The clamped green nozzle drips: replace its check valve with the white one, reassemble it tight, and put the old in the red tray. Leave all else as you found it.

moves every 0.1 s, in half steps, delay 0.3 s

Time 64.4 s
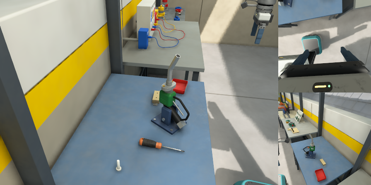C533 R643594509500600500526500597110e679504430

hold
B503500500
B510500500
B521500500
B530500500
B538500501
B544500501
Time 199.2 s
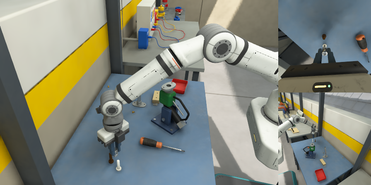C533 R479666392500600500571500570018e557558406

hold
hold
hold
hold
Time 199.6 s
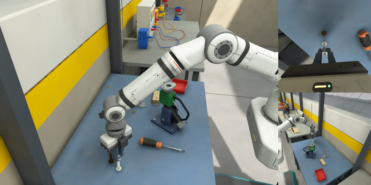C533 R480669391500600500571500570018e557559405

hold
R498506501
R497512503
R498522501
R500528500
R500536500
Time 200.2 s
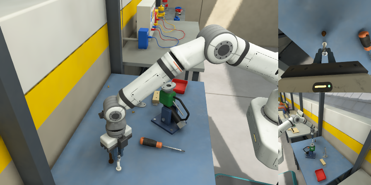C533 R480670391500600500571500570018e556560405

R500540500
R500540500
R500534500
R500520500
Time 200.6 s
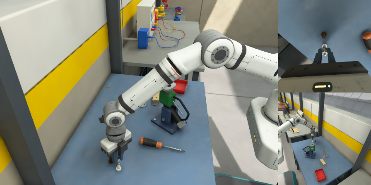C533 R480677392500600500571500570018e554565405

hold
hold
hold
R500500500500500500509
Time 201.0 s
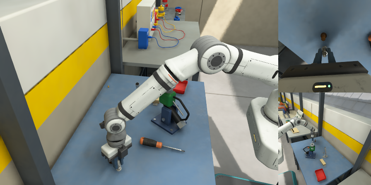C533 R480682392500600500571500570018e553568405

hold
hold
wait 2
R502498500
R502492500
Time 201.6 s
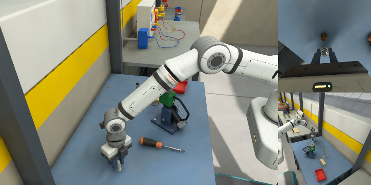C533 R480682392500600500571500570027e553568405

R500478498
R500472498
R502472499
R502482500
hold
